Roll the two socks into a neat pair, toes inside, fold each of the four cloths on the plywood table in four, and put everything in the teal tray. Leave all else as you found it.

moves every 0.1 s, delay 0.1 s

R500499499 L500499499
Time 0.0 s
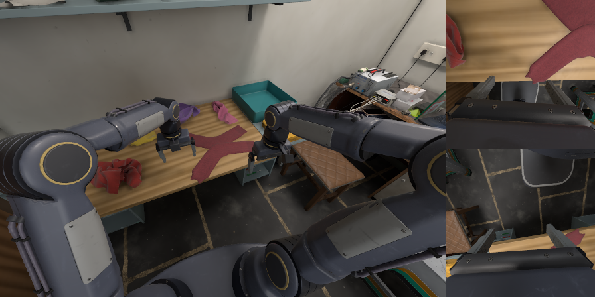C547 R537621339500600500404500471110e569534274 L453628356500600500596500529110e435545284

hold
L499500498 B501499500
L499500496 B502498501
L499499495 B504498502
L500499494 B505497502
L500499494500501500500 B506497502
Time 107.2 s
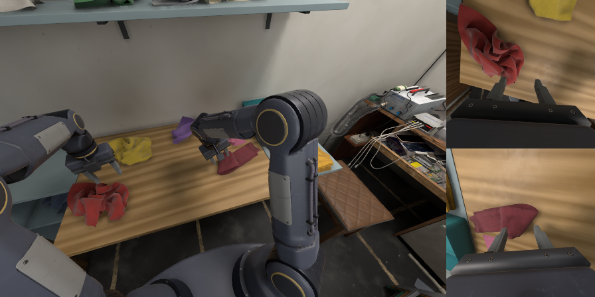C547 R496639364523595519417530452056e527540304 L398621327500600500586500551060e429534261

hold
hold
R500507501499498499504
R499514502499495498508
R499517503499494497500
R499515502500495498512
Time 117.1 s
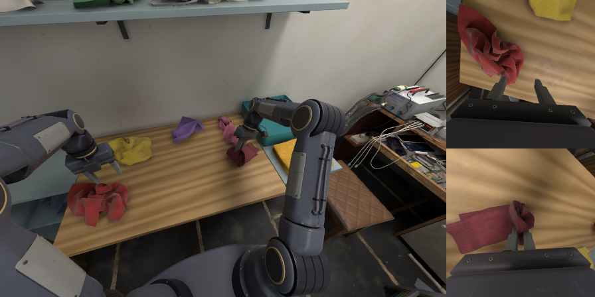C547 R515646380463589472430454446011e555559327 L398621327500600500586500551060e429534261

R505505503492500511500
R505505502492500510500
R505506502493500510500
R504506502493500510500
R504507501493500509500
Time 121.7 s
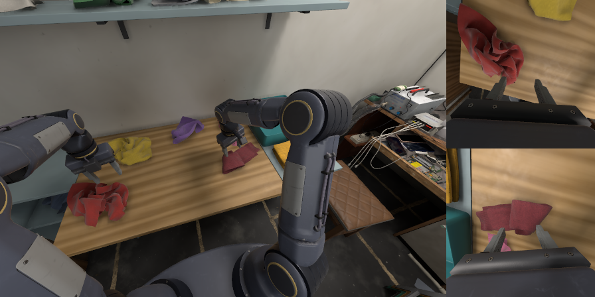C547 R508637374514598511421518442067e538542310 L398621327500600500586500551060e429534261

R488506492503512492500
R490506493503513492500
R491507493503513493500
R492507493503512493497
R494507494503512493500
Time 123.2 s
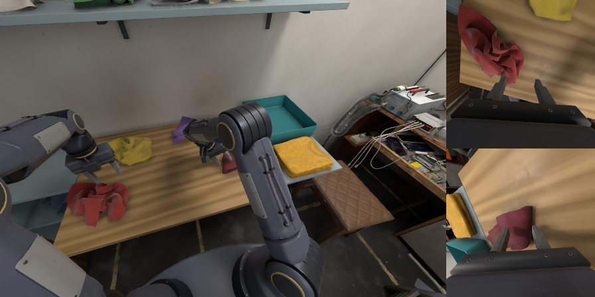C547 R501650368550586505414551491049e509553314 L398621327500600500586500551060e429534261

R505511500
R504506500
R502501499501500500497
hold
hold
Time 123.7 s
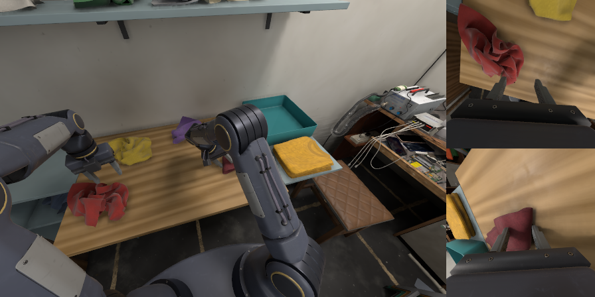C547 R503654368552585506415552492049e508555315 L398621327500600500586500551060e429534261

hold
hold
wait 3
R500500500500500499496
R501501500500500498500
R501501500500500499496
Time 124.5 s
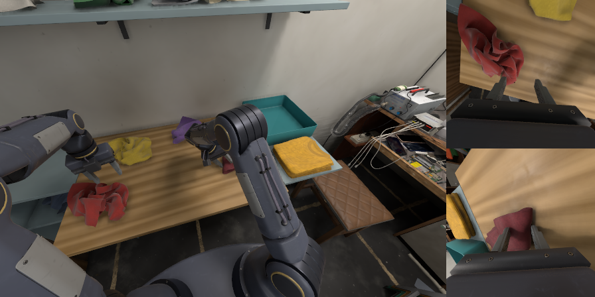C547 R502654368553585506416553492046e507555315 L398621327500600500586500551060e429534261

R502501499
R502501499500500500496
hold
R502502499500500500496
R503502499500500500505
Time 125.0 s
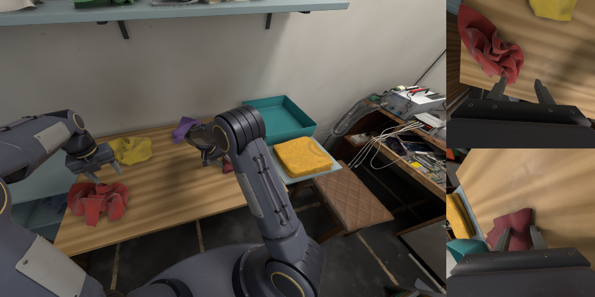C547 R503654368553584506416554492041e507555315 L398621327500600500586500551060e429534261

R503502500500500500505
hold
R502502500500500500496
hold
R501502499500500500496
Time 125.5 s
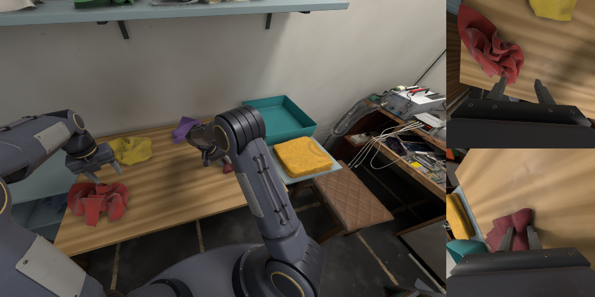C547 R503655369553585505416553492028e507556316 L398621327500600500586500551060e429534261

R500503499
R500502499500500500496
R499503499
R499502500501500500496
hold
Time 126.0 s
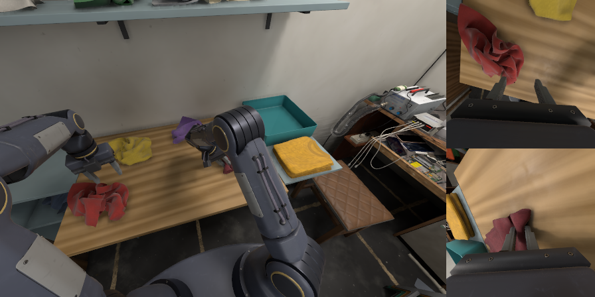C547 R503656368553584505416554492015e506556316 L398621327500600500586500551060e429534261

R500501500500500500496
hold
R500501499500500500497
hold
R500500499500499500497
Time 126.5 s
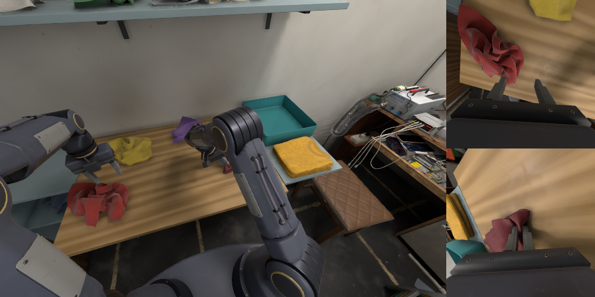C547 R503656368554584505416554492010e506557316 L398621327500600500586500551060e429534261

hold
hold
hold
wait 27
R502492502500498504500
R503485504500495508500
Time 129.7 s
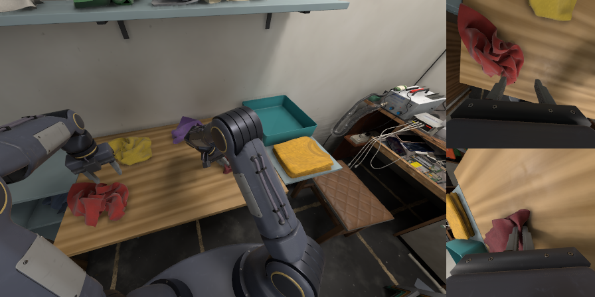C547 R503655369553585506416553490008e507556316 L398621327500600500586500551060e429534261

R505481505500493510500
R506482505499493509500
R506483506499494509500
R507484507499493509500
R509485507498492509500
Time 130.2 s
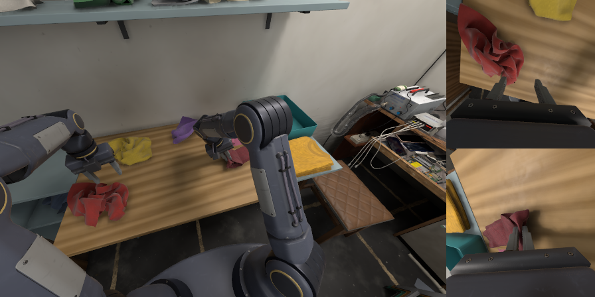C547 R506646372537593510410538479008e521547313 L398621327500600500586500551060e429534261

R509486507496490509500
R511487508495489510500
R512488508496489510500
R514489509496489510500
R514490509496489509500
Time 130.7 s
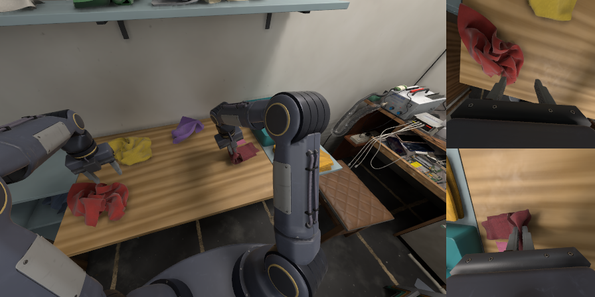C547 R510640376520598508410521461008e533545313 L398621327500600500586500551060e429534261

R514492509495489509500
R513495508495489510500
R514498509495489510500
R514500509494489509500
R513502509494489509500
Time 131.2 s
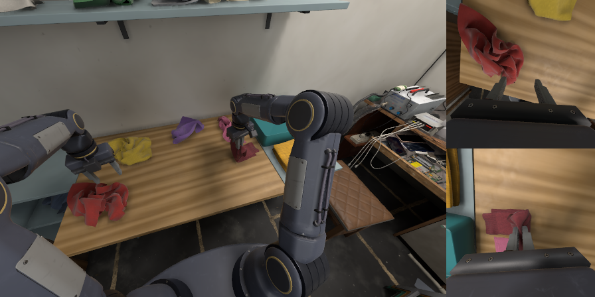C547 R518638382500600500419500441008e547547316 L398621327500600500586500551060e429534261

R513504510494489509500
R513505510494489509500
R513505509493490508500
R512506508493490508500
R511507508494489508500
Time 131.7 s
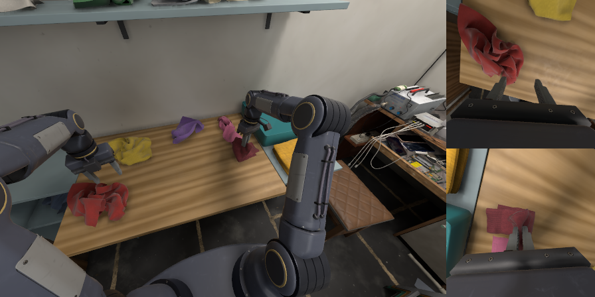C547 R525641387486598486434480428008e553555325 L398621327500600500586500551060e429534261

R510508507496491507500
R510509506497492506500
R509511505498493505500
R508513505499494504500
R504508502499496502500
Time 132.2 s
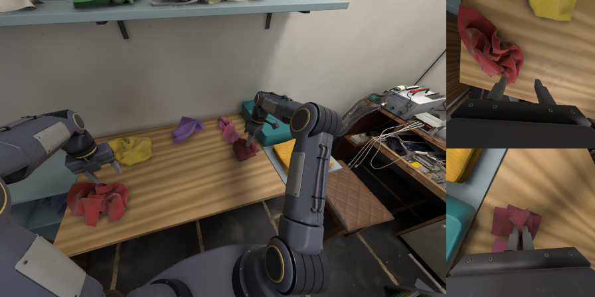C547 R529646391479595478446470421008e556563330 L398621327500600500586500551060e429534261

hold
hold
R500499499
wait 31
R502501501
R503503502
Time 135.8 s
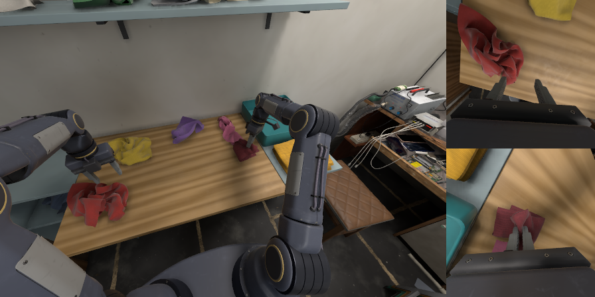C547 R530647391478595477449469420008e557565332 L398621327500600500586500551060e429534261

R504505502
R504505502
R505504503
R505504502
hold
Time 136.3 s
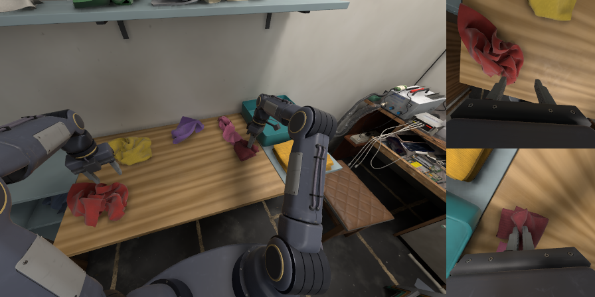C547 R532650393478595477449469420008e557568334 L398621327500600500586500551060e429534261

hold
R500499499
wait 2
R499499498500500500506
R497499496500500500510
R497499495
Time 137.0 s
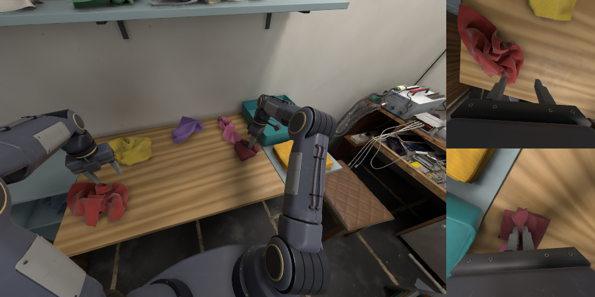C547 R532650393478595477448469420008e557568333 L398621327500600500586500551060e429534261

R498498496500500500516
R499498497
R499497498
R500495499
R502493501
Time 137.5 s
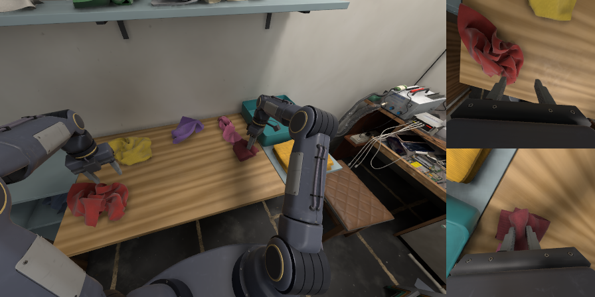C547 R532649392478595477448469420024e557567333 L398621327500600500586500551060e429534261

R503490502
R503488502
R503486502
R502485501501500500509
R501485500503503497500
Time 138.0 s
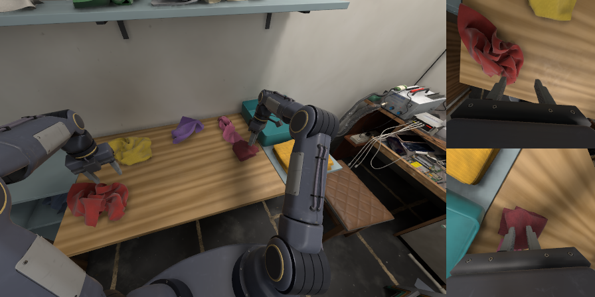C547 R533644393478595477448469420024e557566332 L398621327500600500586500551060e429534261

R500485499505507494518
R500484498506509492500
R500483497507509492527
R498482496507508492500
R498483496506508492500
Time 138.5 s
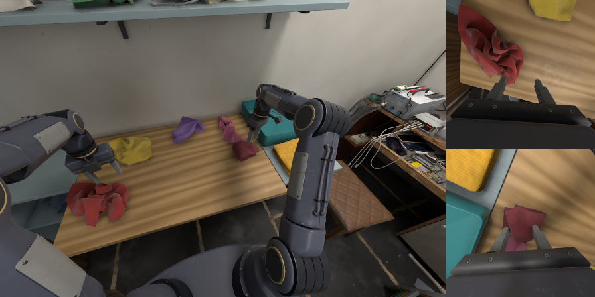C547 R533635393488599491434485426051e555555324 L398621327500600500586500551060e429534261

R499489498504505495500
R500496499
hold
hold
hold
R490500493503504495504
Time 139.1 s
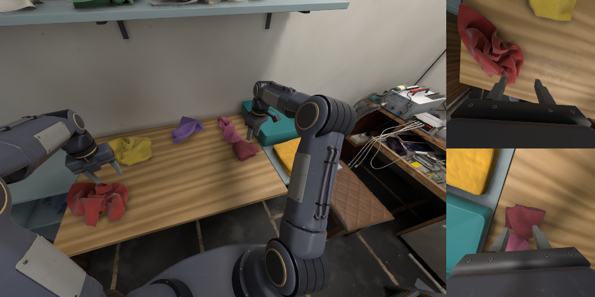C547 R533633392492600494431491429051e554553322 L398621327500600500586500551060e429534261

R480501488506508491507
R476502486507510489500
R480504488507511489512
R483505490507510488500
R486506492507510488500
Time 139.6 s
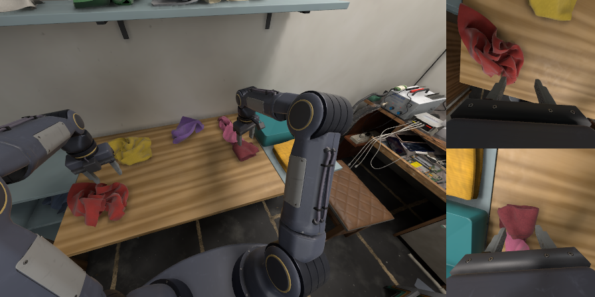C547 R523634387509599505420510440063e546547317 L398621327500600500586500551060e429534261

R488510493507509488500
R492513495508508487500
R493516496508507486500
R494517496508507486500
R495518497508508487500
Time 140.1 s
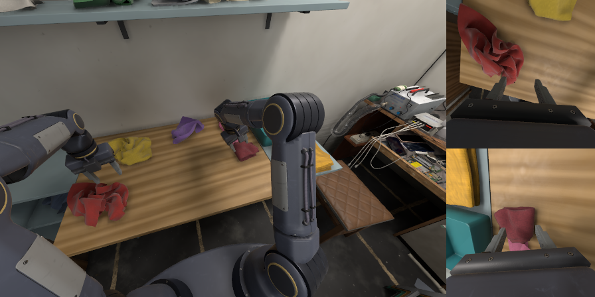C547 R518642384536592516419540458063e529547316 L398621327500600500586500551060e429534261

R497517498508507488500
R499514499506504492500
R501511499503502496500
R503509500
R504509501
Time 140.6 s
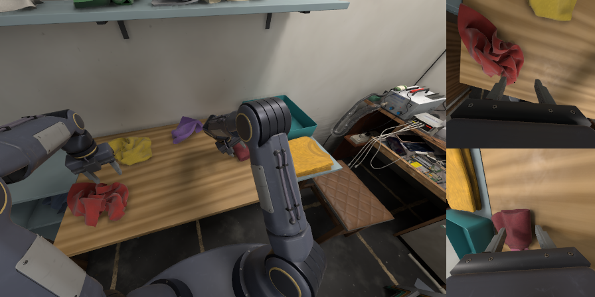C547 R517649384549585521422553468063e519551317 L398621327500600500586500551060e429534261

R505508501
R506506501500500499500
R504503500
hold
hold
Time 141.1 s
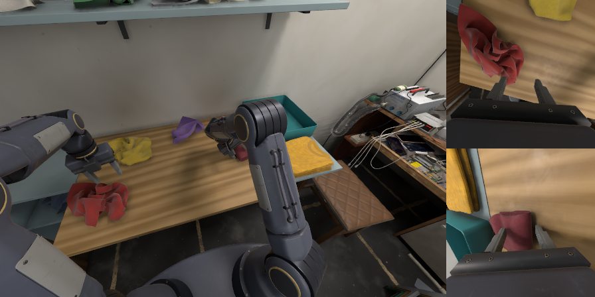C547 R519652385550584521422554468063e518553319 L398621327500600500586500551060e429534261

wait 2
R502500500500499500496
R503501501
R503501501501500499496
R503501500
R503501500501500498496
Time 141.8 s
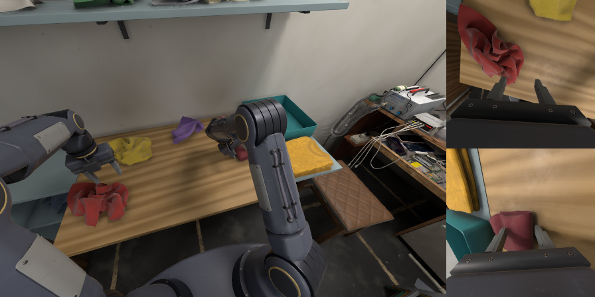C547 R520653385550584522423555468059e518553319 L398621327500600500586500551060e429534261

R504501500501500497496
R505502501501500497500
R506503501501500497500
R506504501501501497496
R505504501502500497496
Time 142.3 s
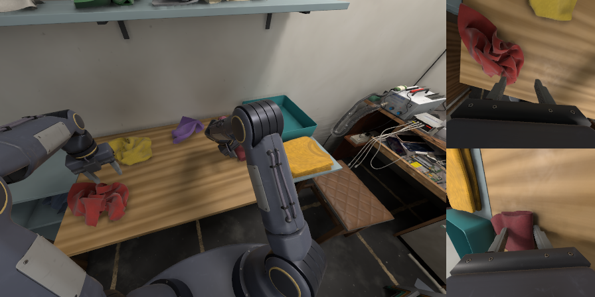C547 R521653386553582522425558468053e517554319 L398621327500600500586500551060e429534261

R505504501502500497496
R504504501501500497496
R505505501501500498496
R504505501501500499496
R504505501501500499496
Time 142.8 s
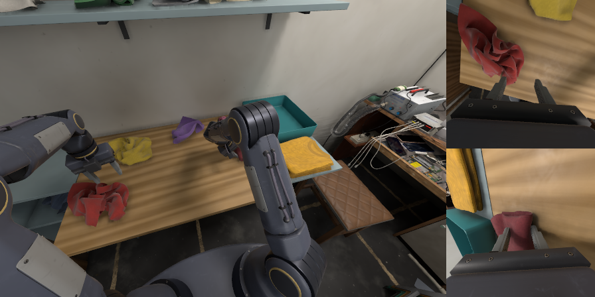C547 R521654386555580524426560469042e515555320 L398621328500600500586500551060e429535261

R504505501501500499496
R504506501501500499496
R503506501501501499496
R503505501501501499496
R504505501501500499496
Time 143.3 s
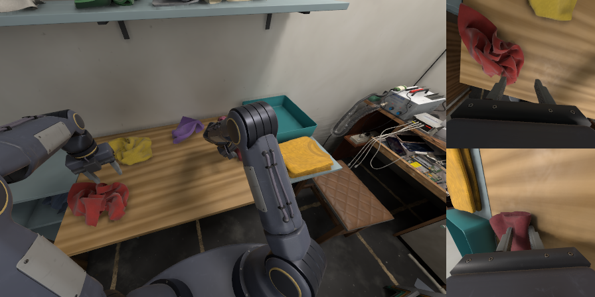C547 R521655386555580523426560469031e515555320 L398621328500600500586500551060e429535262

R504505501501500499496
R504504501501500499496
R505504501501500499496
R505503501500500499496
R504503500500500499496
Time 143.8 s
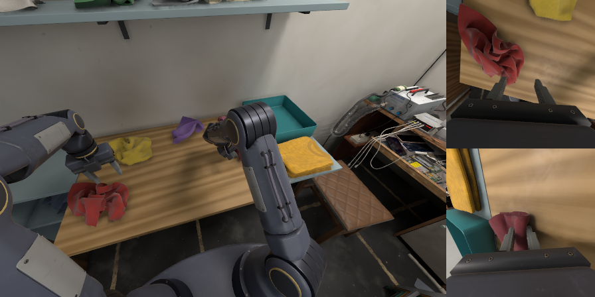C547 R521655386556580524427561469022e514556320 L398621328500600500586500551060e429534261

R503502500501500500496
R503502500501500500496
hold
R502501500500500500496
R502501500500500500496
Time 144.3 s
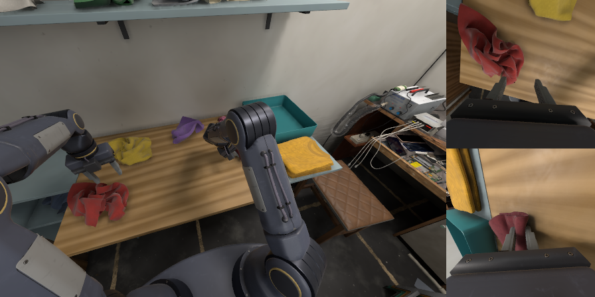C547 R521655386556579524427561470018e514556320 L398621327500600500586500551060e429534261

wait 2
R501501499500500500496
R501501499500500500505
hold
R502501499500500500505
hold
R501501499
hold
R501500499
R501499499
